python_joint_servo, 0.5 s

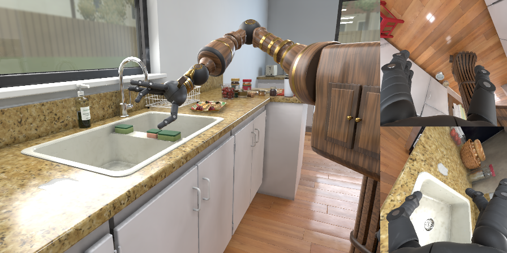R joints -16 120 121 -3 -7 146, 616 -334 372, 82 36 -45, 56 -34 75, 90, tips 0 -55 145, 23 103 129, 0 53 147, -23 103 129. L joints -12 140 121 -49 56 -66, 435 369 330, 0 0 -100, 0 -100 0, 126, tips 0 76 145, 23 -74 147, 0 -74 147, -23 -74 147. Torso joints 662. Camera 731 478 532, -28 -93 -25, -96 29 -2
right.servo_j([-0.288, 2.090, 2.117, -0.050, -0.124, 2.549])
right.gripper.move(0.090)
right.move_thumb(0.000, -0.055, 0.145)
right.move_index(0.023, 0.103, 0.129)
right.move_middle(0.000, 0.053, 0.147)
right.move_ring(-0.023, 0.103, 0.129)
left.servo_j([-0.202, 2.448, 2.116, -0.858, 0.974, -1.160])
left.gripper.move(0.126)
left.move_thumb(0.000, 0.076, 0.145)
left.move_index(0.023, -0.074, 0.147)
left.move_middle(0.000, -0.074, 0.147)
left.move_ring(-0.023, -0.074, 0.147)
torso.move(0.662)

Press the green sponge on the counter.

right.servo_j([-0.260, 1.975, 2.218, 0.206, -0.501, 2.462])
right.gripper.move(0.091)
right.move_index(0.023, 0.103, 0.130)
right.move_ring(-0.023, 0.103, 0.130)
left.servo_j([-0.203, 2.449, 2.117, -0.859, 0.973, -1.159])
